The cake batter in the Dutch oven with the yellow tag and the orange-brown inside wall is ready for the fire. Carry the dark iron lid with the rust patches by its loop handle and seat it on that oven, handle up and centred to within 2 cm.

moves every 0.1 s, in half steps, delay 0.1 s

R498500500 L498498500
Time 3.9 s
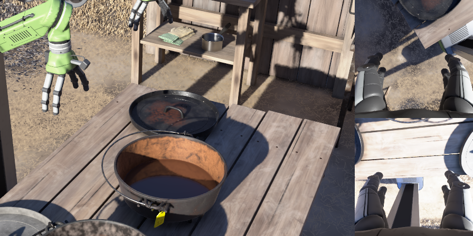C531 R437707618505600502457504410126t518426647i518574647m482574647r482426647e363673630 L491707767504600499415503447126t518574647i518426647m482426647r482574647e424668732

R504498506500504500500t500506500i500494500m500494500r500506500
R515498519502512500500t500512500i500489500m500489500r500511500
R532496534504528498500t500511500i500489500m500489500r500511500
R547496551506546498500t500509499i500489499m500489499r500510499
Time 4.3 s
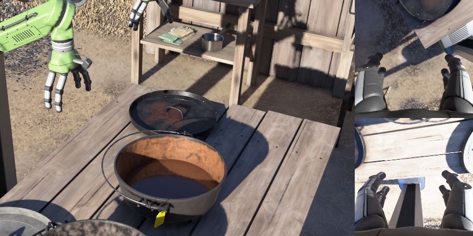C531 R441707622506600503447505415111t518437647i518563647m482563647r482437647e367673630 L491707767504600499415503447126t518574647i518426647m482426647r482574647e425668732

R558494562510564499500t500506500i500489500m500489500r500511500e552508499
R566490570514578499500t500505500i500489500m500489500r500511500e556500503
R566490570516586499500t500505500i500488500m500488500r500512500e556498507
R562488568516590499500t500507500i500489500m500489500r500511500e554496509
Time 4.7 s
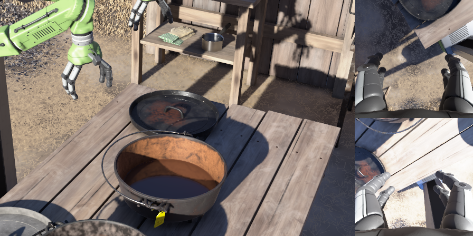C531 R453706635508600506415510448093t518443647i518552647m482552647r482448647e376674630 L491707767504600499415503447126t518574647i518426647m482426647r482574647e424668732

R558488564516590501500t500508500i500489500m500489500r500511500e549494511
R555488559518590503500t500509500i500488500m500488500r500512500 L496498498
R553490557520590503500t500509500i500488500m500488500r500512500
R553488557520590505500t500509500i500488500m500488500r500512500e555514517 Le500498500
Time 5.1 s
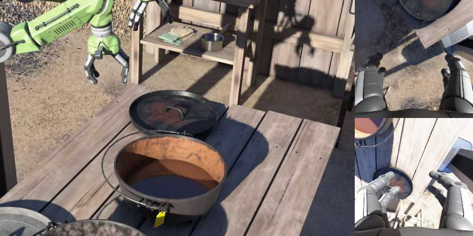C531 R466703649511599512401510514069t518453647i518538647m482538647r482461647e388673633 L491707767504600499415503447126t518574647i518426647m482426647r482574647e424668732

R553488555522590507500t500508500i500488500m500488500r500512500
R553488555522588507500t500511500i500489500m500489500r500511500
R553488557522588507500t500512500i500494500m500494500r500506500
R555488557523590509500t500512500i500496500m500496500r500504500
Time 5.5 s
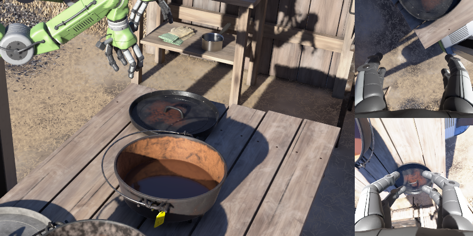C531 R478701662515597517431498572043t518465647i518525647m482525647r482475647e400676637 L491707767504600499415503447126t518574647i518426647m482426647r482574647e424668732

R557486559523588511500t500501499i500497499m500497499r500503499
R558486564525586514500t500508497i500485495m500485495r500516495
R564486568525586514500t500503500i500500499m500500499r500501500
R570486574525586514500i500503501m500503501r500497501
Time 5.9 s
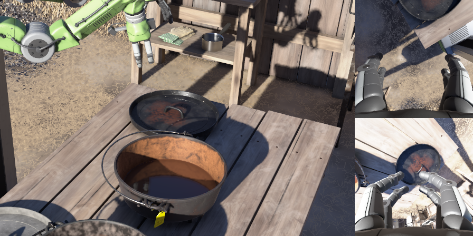C531 R491699676518596523489479597025t518475645i518516644m482516644r482484645e413677643 L491707767504600499415503447126t518574647i518426647m482426647r482574647e424668732

R570486574523574511500i500506502m500506502r500494502
R564490570519556509500t500502500i500504501m500504501r500496500
R553496557512534505500t500502500r500498500
R536502538506514500500
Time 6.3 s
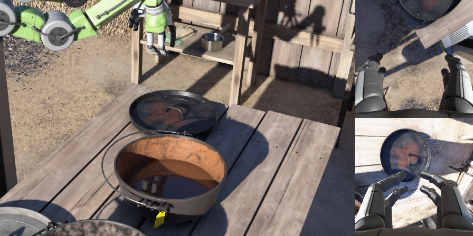C531 R508697693521594526540467586029t518477646i518522646m482522646r482478646e427668652 L491708767504600499415503447126t518574647i518426647m482426647r482574647e424668732

R519504521
R506504506
hold
hold
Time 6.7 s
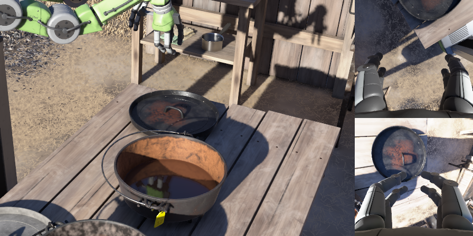C531 R511698696522594527540466585029t518478646i518523646m482523646r482478646e429666654 L491707767504600499415503447126t518574647i518426647m482426647r482574647e424668732

hold
hold
hold
R494498498
hold
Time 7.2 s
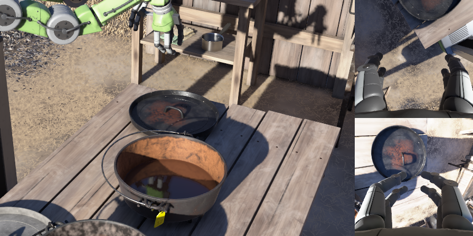C531 R511698696522594527540466585029t518478646i518523646m482523646r482478646e429666654 L491707767504600499415503447126t518574647i518426647m482426647r482574647e424668732

hold
R498496498
hold
hold
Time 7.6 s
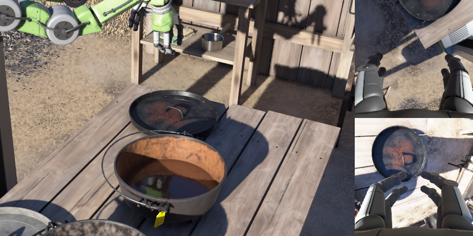C531 R510698696522594527540466585029t518478646i518523646m482523646r482478646e429667653 L491707767504600499415503447126t518574647i518426647m482426647r482574647e424668732

R496506498 L498504500
R496516498e500512500 L498516500e502520502
R496528500e502526500 L496528500e502534502
R498540500e502538502 L496538498e502542500
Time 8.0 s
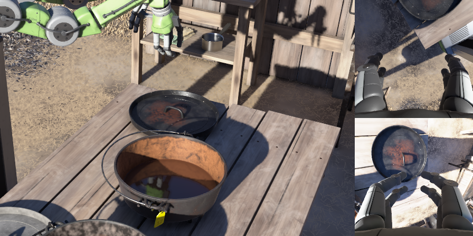C531 R510700695522594527540466585029t518478646i518523646m482523646r482478646e428668653 L491710767504600499415503447126t518574647i518426647m482426647r482574647e424670732

R498546500e502544500 L498548498e500546500
R498552498e500548500 L498552498e502550500
R496550498e500546500 L496550500e502550500
R496542498e502542500 L496542500e502546500
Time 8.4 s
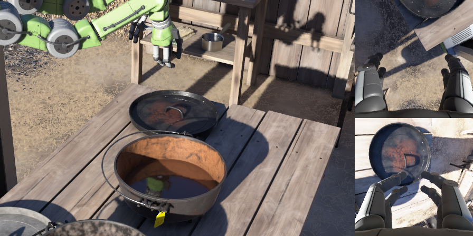C531 R510713696522594527540466585029t518478646i518523646m482523646r482478646e428680653 L491722767504600499415502447126t518574647i518426647m482426647r482574647e424682732

R496538500e502540502 L498538500e502542500
R496540500e502540502 L498540498e502542500
R498542500e502540500 L498540498e502544500
R498542498e502542500 L498540498e502544500
